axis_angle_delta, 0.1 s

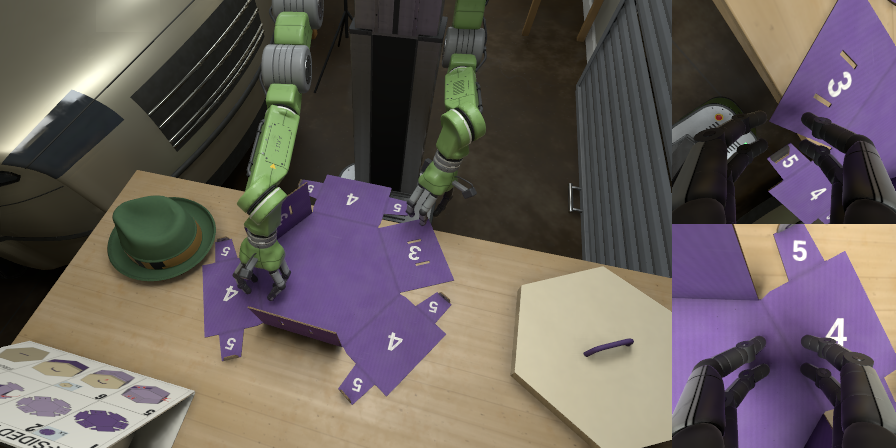R 728 -139 26, 31 -9 -94, 0 -100 10, 38, tips 19 -27 147, 18 27 147, -18 27 146, -18 -26 146. L 439 186 32, 25 -16 -96, 81 -50 29, 38, tips 18 27 147, 18 -27 146, -18 -27 146, -18 27 147. Base. Camera 1042 181 868, -52 -20 -83, -27 96 -6

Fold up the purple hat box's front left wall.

right position: -0.1 -0.1 -0.6; rotation: -0.97 0.11 -0.22 0.4; gripper: 3.8; thumb: 0.0 0.0 0.0; index: 0.0 0.0 0.0; middle: 0.0 0.0 0.0; ring: 0.0 -0.8 0.2
left position: 0.1 0.0 -2.0; rotation: -0.45 -0.88 0.11 3.4; gripper: 3.7; thumb: 0.0 0.0 0.0; index: 0.0 0.0 0.0; middle: 0.0 0.0 0.0; ring: 0.0 0.0 0.0
base: 0.0 0.0 0.0
